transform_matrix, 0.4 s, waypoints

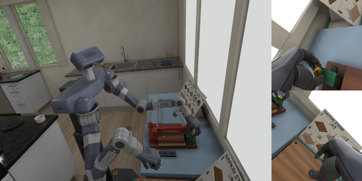R 414 -358 242, 0 0 -100, 99 17 0, 18, tips 15 24 125, 16 69 125, 7 44 74, -10 40 66, -22 39 59. L 676 23 96, -1 0 -100, -75 66 0, 18, tips 18 -32 124, 23 -66 125, 6 -65 125, -10 -40 61, -21 -40 55. Base. Camera 486 -847 887, -18 88 -43, 98 13 -13
right matrix: -0.172 0.985 -0.001 0.414 0.985 0.172 -0.004 -0.358 -0.003 -0.001 -1.000 0.242; gripper: 0.018; thumb: 0.015 0.024 0.125; index: 0.016 0.069 0.125; middle: 0.007 0.044 0.074; ring: -0.010 0.040 0.066; little: -0.022 0.039 0.059
left matrix: -0.658 -0.753 -0.005 0.676 -0.753 0.658 -0.002 0.023 0.005 0.002 -1.000 0.096; gripper: 0.018; thumb: 0.018 -0.032 0.124; index: 0.023 -0.066 0.125; middle: 0.006 -0.065 0.125; ring: -0.010 -0.040 0.061; little: -0.021 -0.040 0.055
base: 0.000 0.000 0.000

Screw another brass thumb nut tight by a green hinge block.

right matrix: -0.172 0.985 -0.004 0.414 0.985 0.172 0.002 -0.359 0.003 -0.003 -1.000 0.242; thumb: 0.015 0.023 0.125; little: -0.021 0.039 0.059
left matrix: -0.852 -0.523 0.002 0.677 -0.523 0.852 -0.005 0.023 0.001 -0.006 -1.000 0.096; gripper: 0.022; thumb: 0.017 -0.030 0.124; index: 0.023 -0.068 0.125; middle: 0.006 -0.067 0.125; ring: -0.010 -0.040 0.064; little: -0.021 -0.039 0.056
